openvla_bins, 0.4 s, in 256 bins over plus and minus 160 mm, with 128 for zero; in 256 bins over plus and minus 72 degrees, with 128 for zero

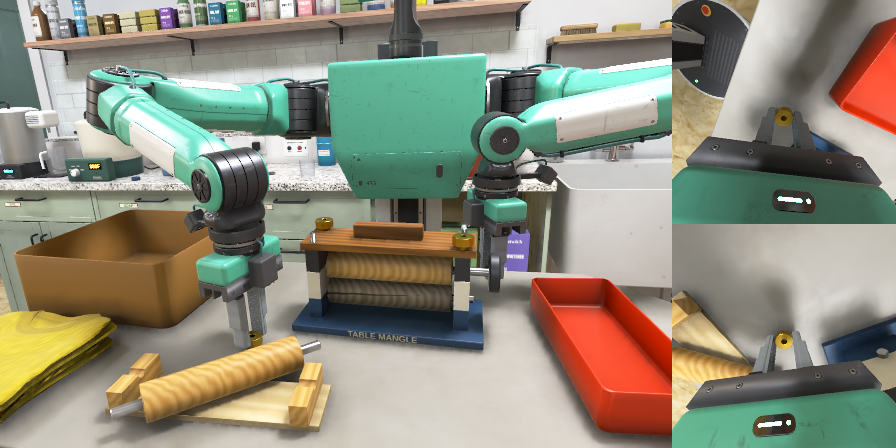R -115 145 615, 6 95 30, 49 -29 83, 25. L 252 70 738, 5 95 29, 11 29 -95, 25. Base. Camera 334, -5 -96 -29

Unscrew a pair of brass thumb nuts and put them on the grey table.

129 133 130 128 128 128 49 129 145 134 128 130 129 49 128 128 128
